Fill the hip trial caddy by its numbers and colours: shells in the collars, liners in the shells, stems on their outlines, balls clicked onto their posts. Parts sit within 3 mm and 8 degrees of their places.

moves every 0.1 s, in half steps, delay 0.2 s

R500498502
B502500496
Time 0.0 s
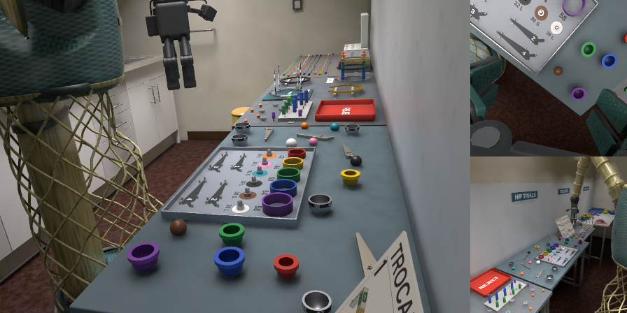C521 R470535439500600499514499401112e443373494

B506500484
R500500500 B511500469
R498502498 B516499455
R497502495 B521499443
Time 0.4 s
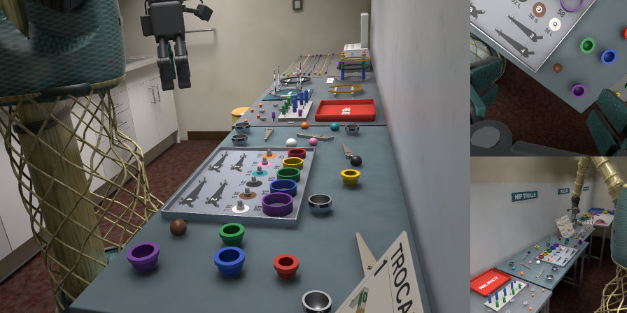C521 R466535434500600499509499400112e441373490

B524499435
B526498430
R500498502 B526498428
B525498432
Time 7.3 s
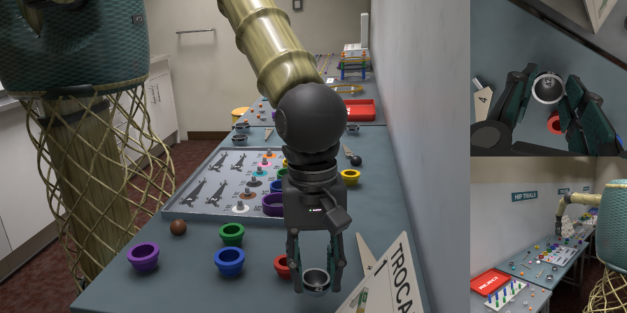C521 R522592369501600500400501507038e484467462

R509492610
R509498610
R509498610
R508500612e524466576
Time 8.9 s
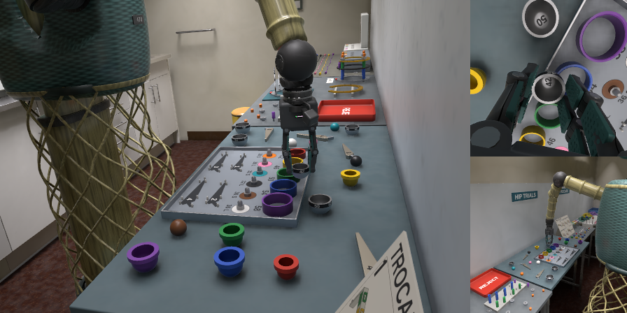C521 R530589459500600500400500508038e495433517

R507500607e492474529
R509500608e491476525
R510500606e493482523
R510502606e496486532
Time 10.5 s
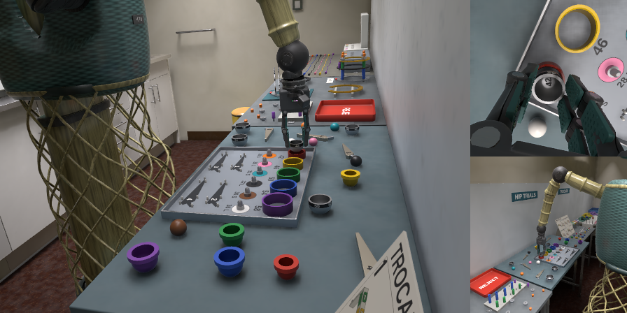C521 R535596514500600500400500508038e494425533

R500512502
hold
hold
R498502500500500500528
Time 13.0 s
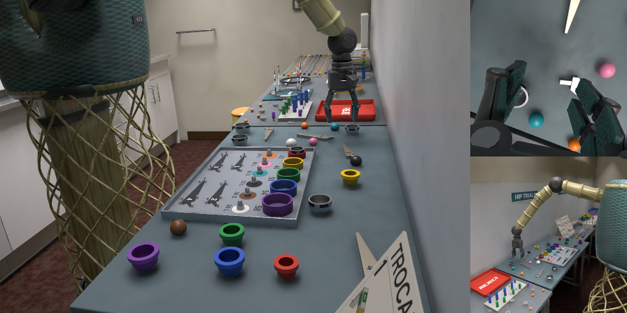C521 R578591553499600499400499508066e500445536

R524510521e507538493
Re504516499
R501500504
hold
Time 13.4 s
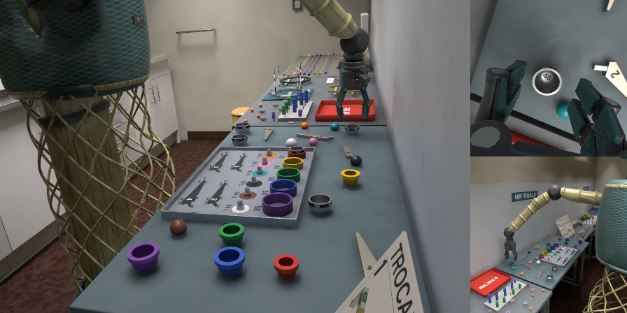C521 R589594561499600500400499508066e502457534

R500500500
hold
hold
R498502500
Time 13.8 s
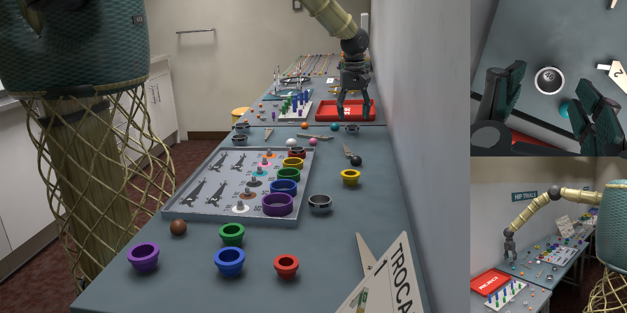C521 R589594562500600500400500508066e502457534

hold
R500500500
hold
hold
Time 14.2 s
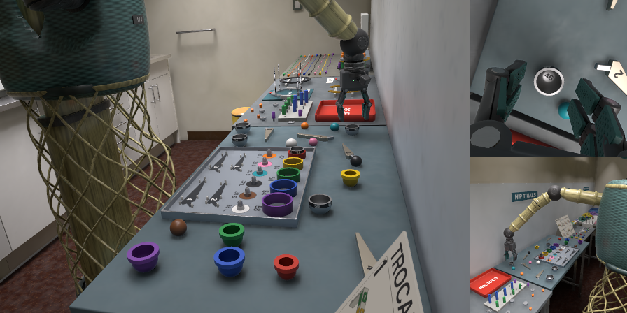C521 R589594562500600500400500508067e502458534

R497518504e502518488
R497534505e503534482
R497540504e504538489
R500530500
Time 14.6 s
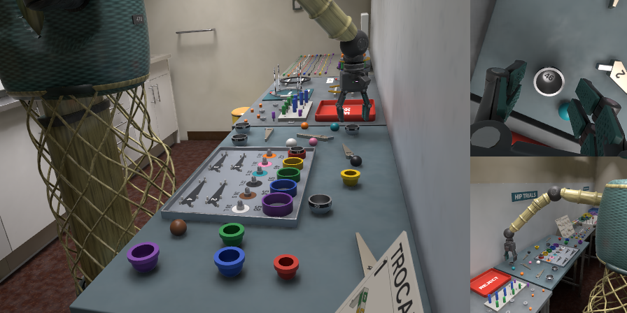C521 R589596562500600500400500508066e502459533

R500516500
hold
hold
hold
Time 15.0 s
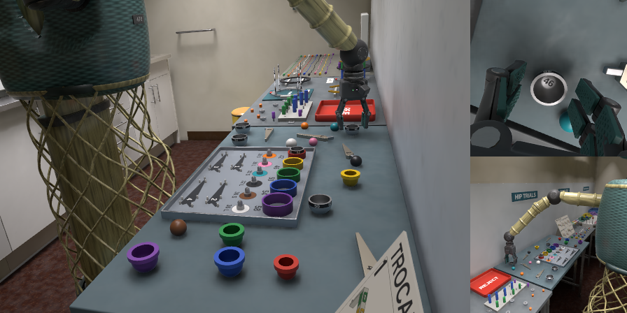C521 R589602562500600500400500507067e503465531

R500500500500500500460
R500500500500500500460
R500498500500500500460
R500498500500500500460
R500496500500500500490
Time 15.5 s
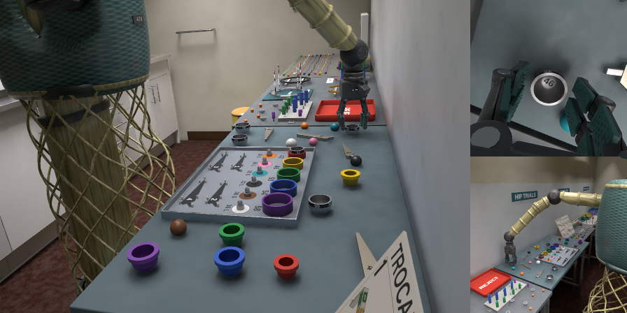C521 R589602562500600500400500508044e503465532

R498478500500500500490
R495456495500500500490
R476442475
R456440453
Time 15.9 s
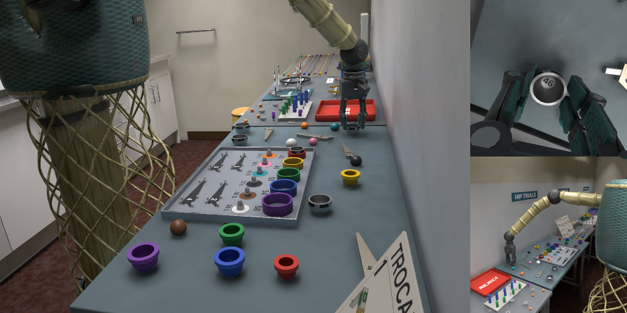C521 R589600562500600500400500508044e503463531

R444454434e482416446
R435474424e481432439
R430490421e481442441
R430496419e480448447
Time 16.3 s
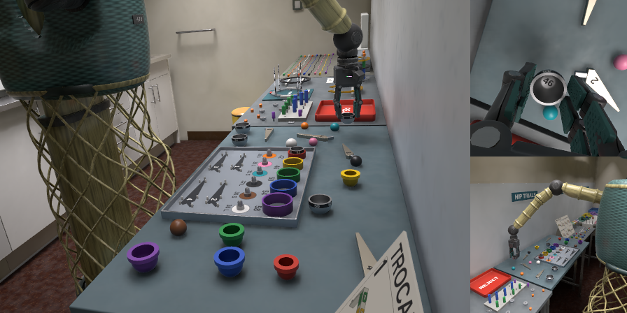C521 R581589553501600500400501508044e500446524

R430498421e480456447
R430498421e478460447
R432500421e478462449
R432500421e478466449
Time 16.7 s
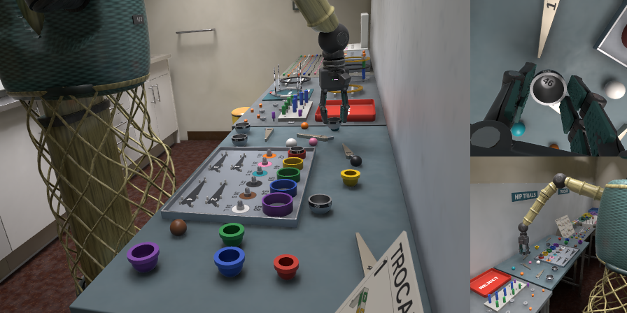C521 R566587536500600500400500508044e495434512

R432500419e476468448
R432500421e476472448
R430502423e475474450
R432502421e475478450
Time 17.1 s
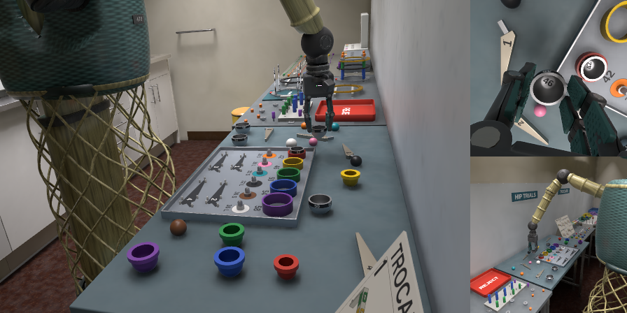C521 R549587517500600500400500507044e489425498

R435510424e477486453
R442516433e482496458
R457522451e491504472
R475522471e499510485
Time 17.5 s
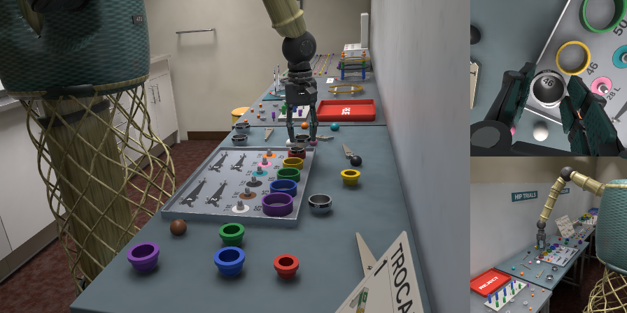C521 R536588502500600500400500508044e485422490

R490516490e503510496
hold
hold
R500498500
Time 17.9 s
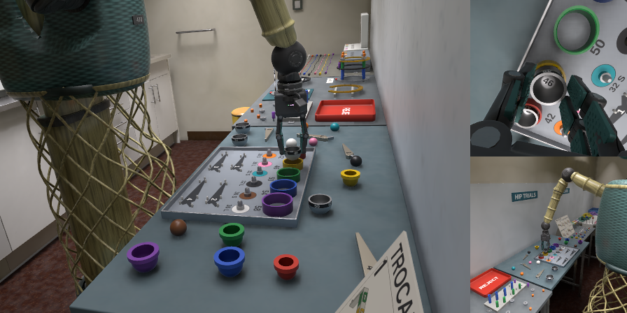C521 R530593495500600500400500508044e484424486

hold
hold
hold
R500498502
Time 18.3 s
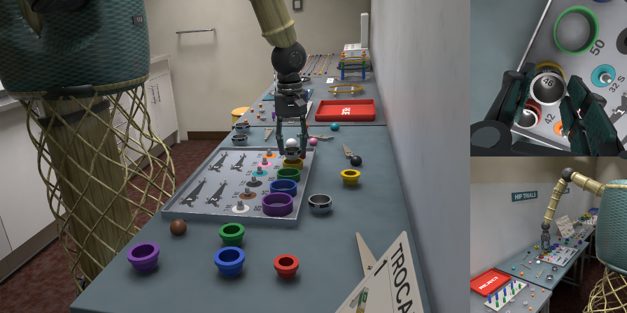C521 R530593494500600500400500508044e484424486

hold
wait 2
R502516502
R501532504
R499536504
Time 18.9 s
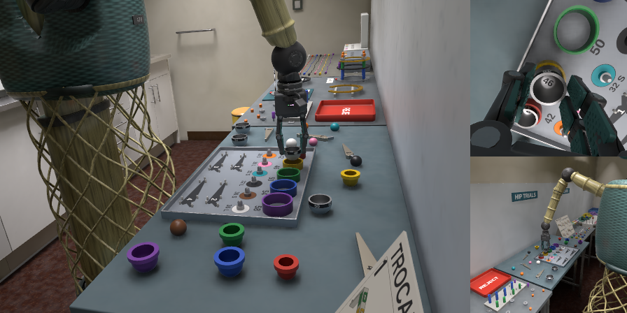C521 R530594495500600500400500508044e485425486

R500526502
R500514500
R500502500
hold
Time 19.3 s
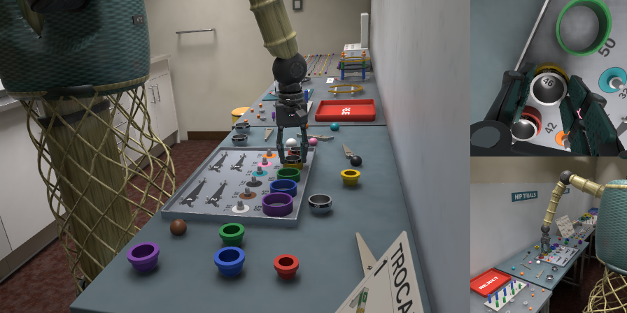C521 R530599495499600500400499508044e487429487

hold
R500502500500500500534
hold
hold
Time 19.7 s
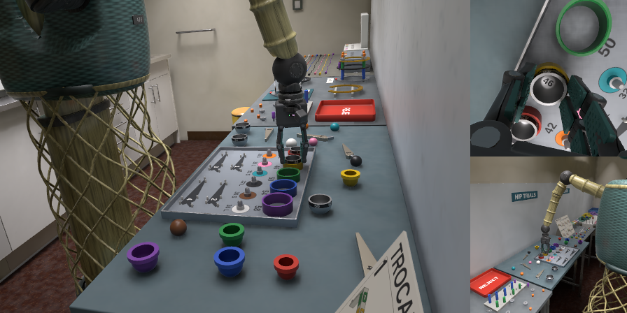C521 R530599495499600500400499508044e487429487

hold
hold
hold
Re496502487
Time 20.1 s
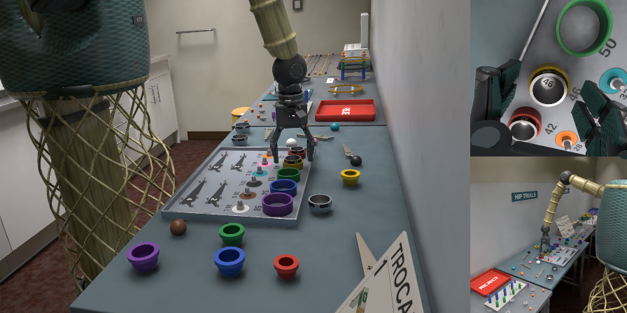C521 R530600495500600500400500508078e487430487

Re493504474
Re489506465
Re486510458
Re485514454
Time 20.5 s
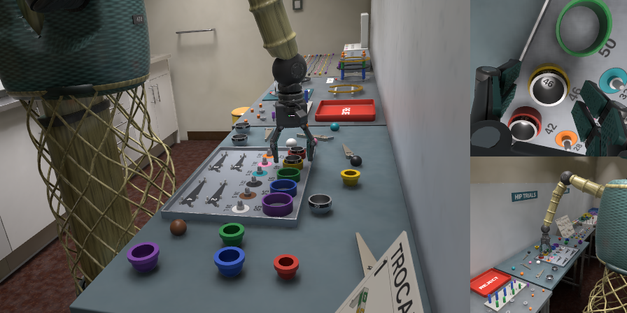C521 R530600495500600500400500508078e486431483

Re483512454
R500500500e481516451
Re480520447
Re478524445
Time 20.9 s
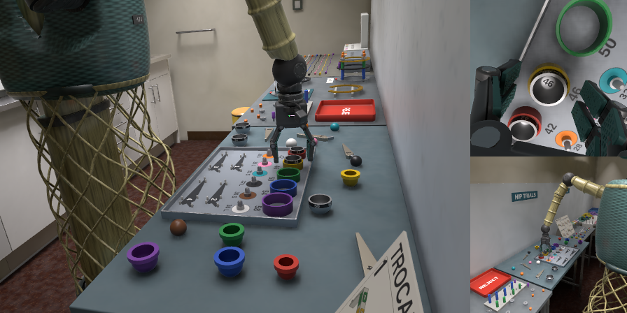C521 R530600495500600500400500508078e483433476

R500488502e478510457
R496468509e480484478
R489456535500498498500e493462513
R475466575500496500500e512456551
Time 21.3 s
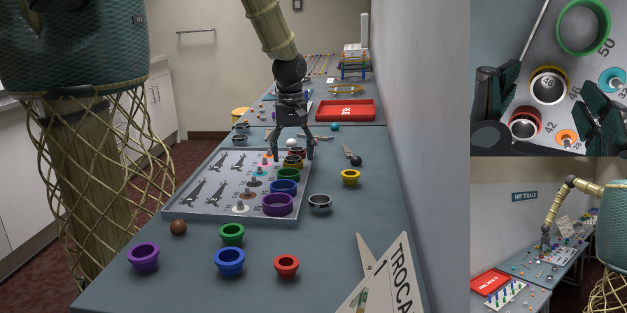C521 R530597496500600500400500508078e478435464

R466482601498490500500e528462577
R465494607498484500500
R463498607500478500500
R461500606502476502500e528486587
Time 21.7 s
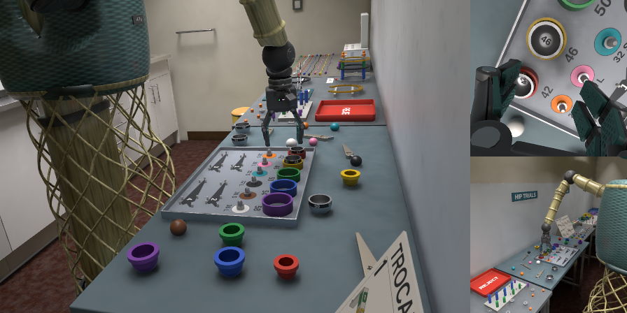C521 R524592512501600499400501502078e481428474

R463500607502474502500e524490584
R465500607500472500500e523490588
R465500607500472500500e521490592
R462500609500474500500e516494593
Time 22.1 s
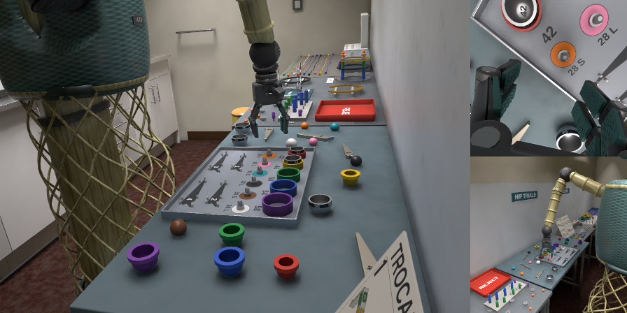C521 R515592538500600499402500481078e488423500

R461500606500474500500e513502578
R461500604502474500500e511504567
R465500605502472500500e510504573
R463500607500472500500e508510573
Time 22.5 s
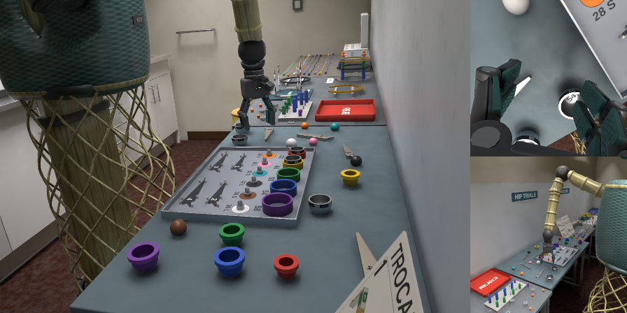C521 R508592558500600499407500464078e491422515

R463502607500476500500e513530535
R463506603502478500500e522556490
R471508584502484500500e524568470
R480512559502492500500e520564469
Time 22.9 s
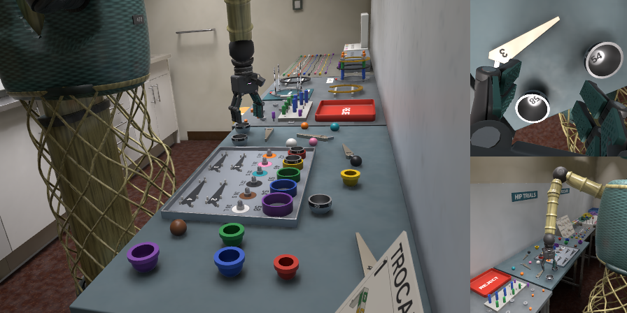C521 R500592582500600499415500447078e493425528

R489510537e514546480
R495506517500498500500e506518489
hold
hold
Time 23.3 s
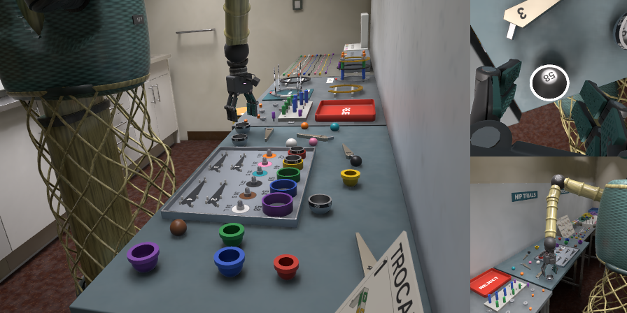C521 R497594593500600500419500442078e498438524

hold
hold
R498514500
R496528497e509534484
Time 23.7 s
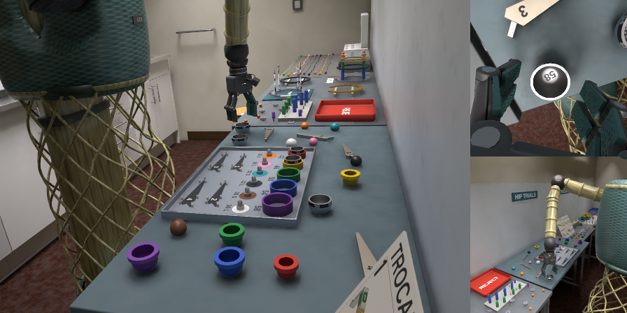C521 R496595593500600500419500441078e498439523

R496532497e512550472
R500524498e509542477
R500512500e504522489
R500504502
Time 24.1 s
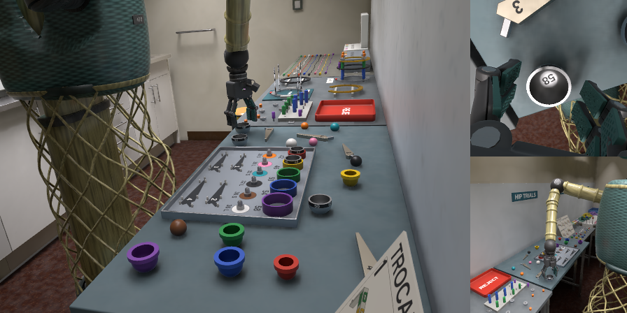C521 R496600593500600500419500441078e499445520

hold
hold
R500500498500500500460
R498500500500500500460
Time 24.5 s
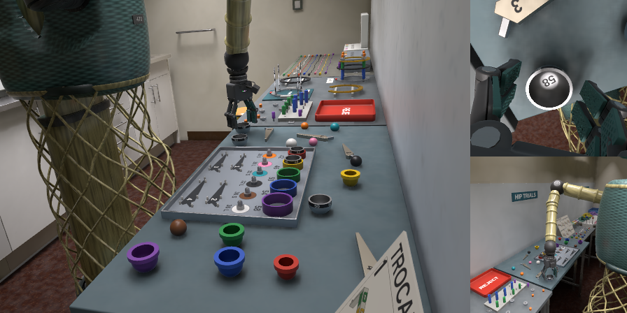C521 R496601593500600500419500441078e500448519

R498500502500500500460
R500500502500500500460
R500500500500500500490
R500500500500500500490
